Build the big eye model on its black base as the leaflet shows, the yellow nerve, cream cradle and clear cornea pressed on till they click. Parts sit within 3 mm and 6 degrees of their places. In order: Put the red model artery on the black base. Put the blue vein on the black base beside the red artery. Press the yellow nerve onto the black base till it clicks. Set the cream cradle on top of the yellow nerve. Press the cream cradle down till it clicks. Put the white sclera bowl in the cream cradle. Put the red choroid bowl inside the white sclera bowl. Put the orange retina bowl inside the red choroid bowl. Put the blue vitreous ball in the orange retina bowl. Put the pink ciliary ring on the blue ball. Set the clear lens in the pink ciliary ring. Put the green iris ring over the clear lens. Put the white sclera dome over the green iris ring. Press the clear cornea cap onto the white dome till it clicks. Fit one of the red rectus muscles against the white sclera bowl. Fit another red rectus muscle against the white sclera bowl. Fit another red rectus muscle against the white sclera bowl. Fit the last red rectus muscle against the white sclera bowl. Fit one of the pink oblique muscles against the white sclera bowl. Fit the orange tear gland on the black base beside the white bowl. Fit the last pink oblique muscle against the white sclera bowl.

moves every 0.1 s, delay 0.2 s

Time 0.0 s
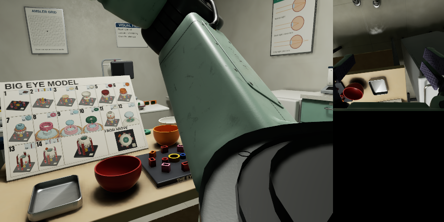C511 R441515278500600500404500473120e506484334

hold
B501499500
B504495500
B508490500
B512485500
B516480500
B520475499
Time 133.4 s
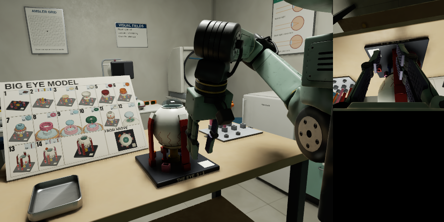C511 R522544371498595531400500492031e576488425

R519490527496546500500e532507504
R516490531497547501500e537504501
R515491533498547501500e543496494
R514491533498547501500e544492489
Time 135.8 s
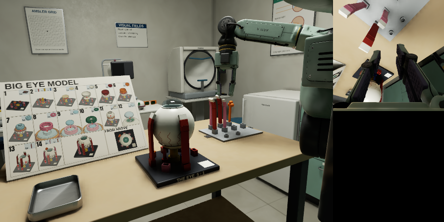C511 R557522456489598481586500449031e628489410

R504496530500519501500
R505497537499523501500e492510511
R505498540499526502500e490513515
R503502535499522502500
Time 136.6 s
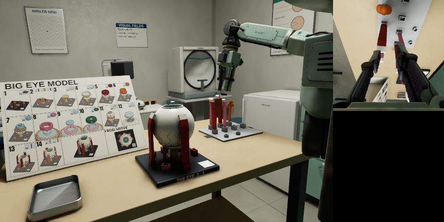C511 R560521480477596487547500412031e622492417

R500502504501503500500
R500500500
hold
R500502500
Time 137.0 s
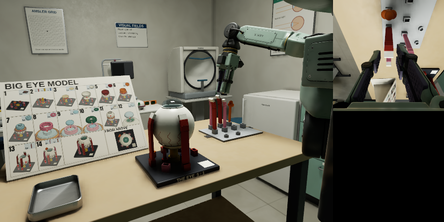C511 R560523483476596489542500409031e621492417

R500512500
R501525500
R501539500
R500545500499499500500
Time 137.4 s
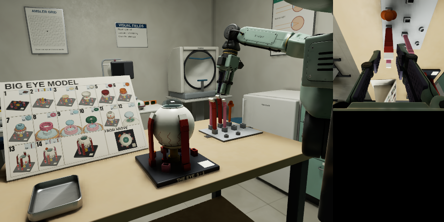C511 R560528483476596489542501409031e623494417

R500545500
R501543500
R500532500
R500520500501500500484
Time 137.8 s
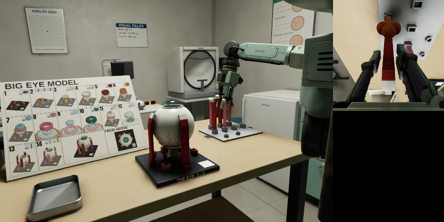C511 R561548483476596488543500409031e628502418

R500509500
hold
hold
hold
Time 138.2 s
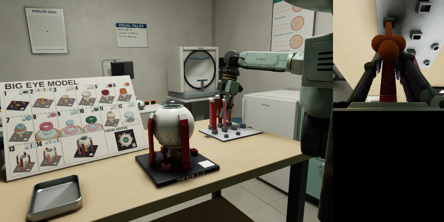C511 R561551483476596489543500409021e629504418

hold
R500499500500500500492
R500489500
R500479500
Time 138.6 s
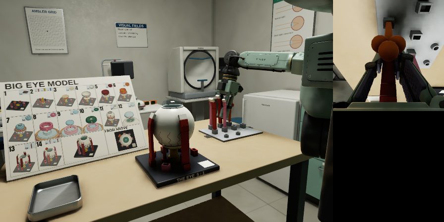C511 R561551483476596489542500409021e629504418

R499474499
R499476498
R498476497499499500500
R497471494499499501500
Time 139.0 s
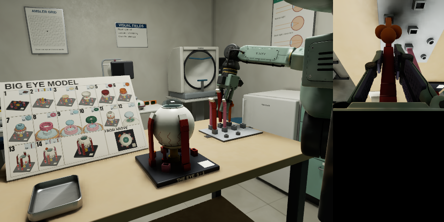C511 R560541482476596489543500410021e627500417

R493460488499498502500
R490449481499497503500
R483444474498494503500
R479448468497492503500
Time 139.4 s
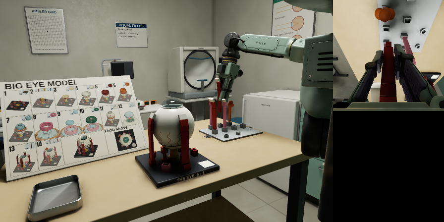C511 R558527478474596487545501411021e625494416

R476460468497491503500
R476474471498491503500
R479488477498491502500
R482496482498491502500
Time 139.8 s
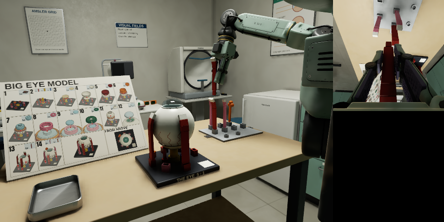C511 R549510466472594482555500416021e620487414

R482502483498490501500
R477506479499486501500
R467513471499477501500
R460520466499469501500
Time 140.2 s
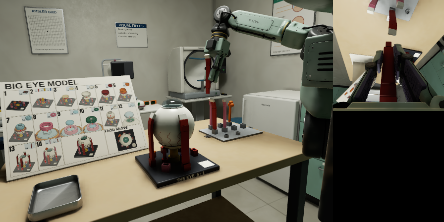C511 R538510457474593475570500429021e617487416

R456527463499465500500
R455532461500464500500
R456533462500465500500e460520520
R457534462500466501500e457520518
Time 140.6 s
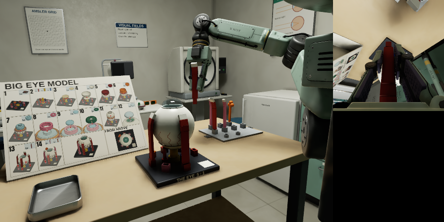C511 R522520444487593465593500464021e605493425

R458535461500467501500e455520515
R460534461501468500500
R467529465501473500500
R474524470500478501500
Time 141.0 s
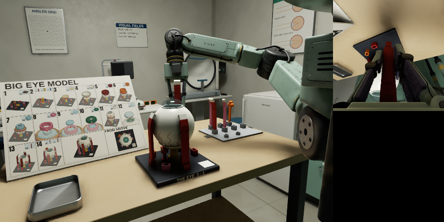C511 R502535427507593464598499517021e586501431

R483516478500485501500
R489511483500489501500
R491509486500492500500
R493508487500493500500
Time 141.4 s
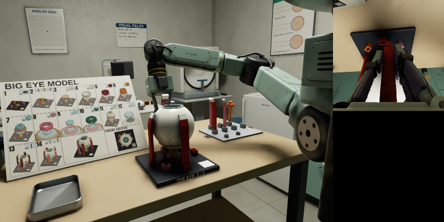C511 R495542418514593467593500538021e575505433

R495505491500495500500
hold
hold
hold
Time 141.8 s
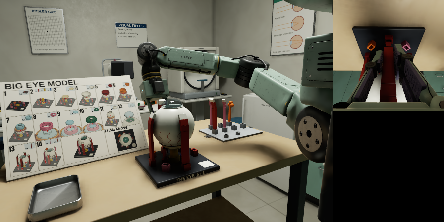C511 R493544415516593468590500543021e572506433

R500501501
R501503502499501500500
R501504502
R501505501500501501500
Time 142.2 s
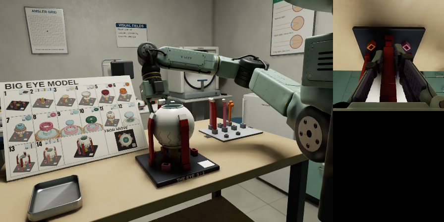C511 R494544415515593467590500543021e572506433

R501505499501500501500
R501504499502500501500
R501504499
R501504499502500501500
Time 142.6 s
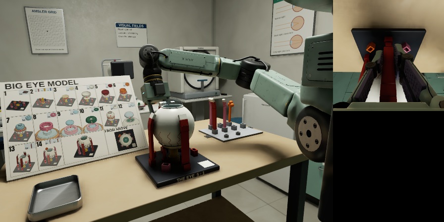C511 R494546415514594468591501542021e574507433

R501504499
R500504499502500500500
R500506500
R500506500501500500500
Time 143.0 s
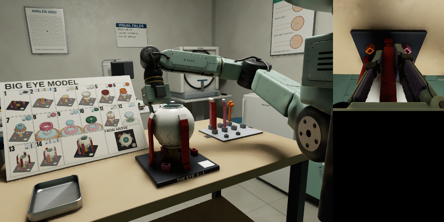C511 R494548415513595470591500542021e575507433

R501505500501500501500
hold
hold
hold
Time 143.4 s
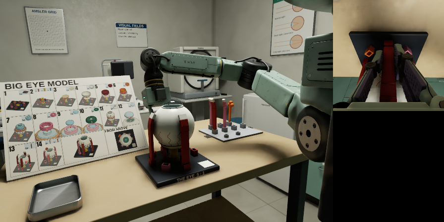C511 R494550415512595471591501542021e576507434

R500500500500500499510
hold
hold
hold
hold
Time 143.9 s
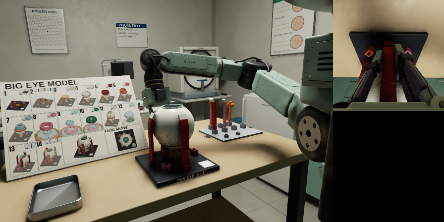C511 R494550415513595471591501542021e575507434

hold
hold
hold
hold
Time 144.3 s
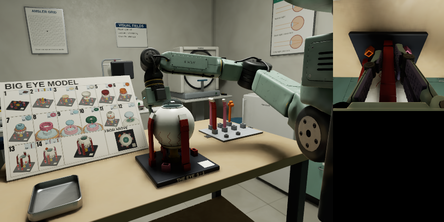C511 R494550415513595471591500542030e575507434

hold
hold
hold
hold
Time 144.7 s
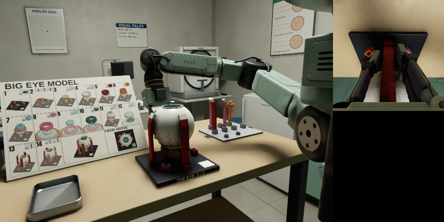C511 R494550415513595471591500542031e575507434

hold
hold
hold
hold
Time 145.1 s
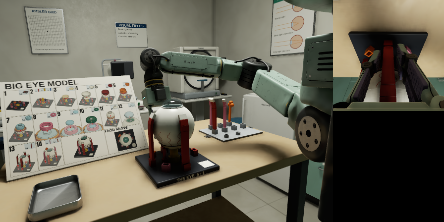C511 R494550415513595471591500542031e575507434

R495497510
R490494520
R491492524500502500500
R496491521500504501500
R502489520501507501500
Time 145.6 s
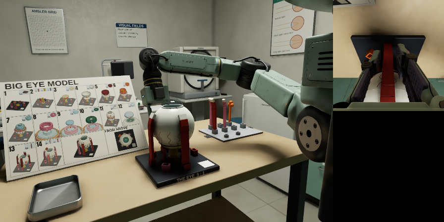C511 R492548421513595471591500541031e572507433

R508488520501510500500
R519483524501518500500
R530478528501526500500
R541473531501533500500
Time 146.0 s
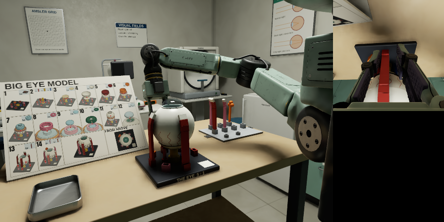C511 R495543430508595470596500527031e577504433

R548471531501537500500
R551470531501539500500
R553470531501539500500e556484481
R554472531501540499500
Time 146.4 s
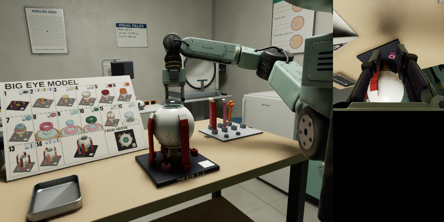C511 R514531442493596472597501477031e600497428

R552476530501539499500
R550482529500538499500e541493479
R545489527500534499500e534504485
R535498522500525499500e525506490
